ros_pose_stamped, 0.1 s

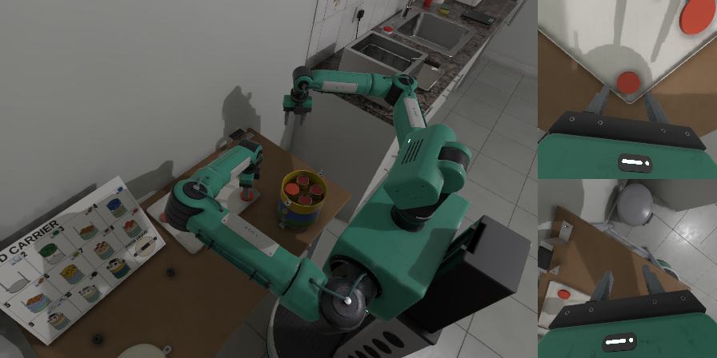R 606 -337 180, 1 0 -100, -73 -68 -1, 55. L 569 -15 64, 0 0 -100, 57 -82 0, 64. Base. Camera 93 538 1034, 36 -52 -78, -76 -65 8
right_pose: {position: {x: 0.6062, y: -0.3366, z: 0.1798}, orientation: {x: -0.916, y: 0.400, z: -0.002, w: 0.003}}
right_gripper: {position: 0.0546}
left_pose: {position: {x: 0.5692, y: -0.0147, z: 0.0643}, orientation: {x: 0.954, y: 0.300, z: -0.002, w: 0.002}}
left_gripper: {position: 0.0637}
base: {forward: 0.0000, left: 0.0000, turn_left: 0.000}

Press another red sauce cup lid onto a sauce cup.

right_pose: {position: {x: 0.6061, y: -0.3364, z: 0.1799}, orientation: {x: -0.916, y: 0.400, z: -0.002, w: 0.003}}
left_pose: {position: {x: 0.5701, y: -0.0146, z: 0.0494}, orientation: {x: 0.954, y: 0.300, z: 0.002, w: 0.002}}
base: {forward: 0.0001, left: -0.0001, turn_left: 0.000}
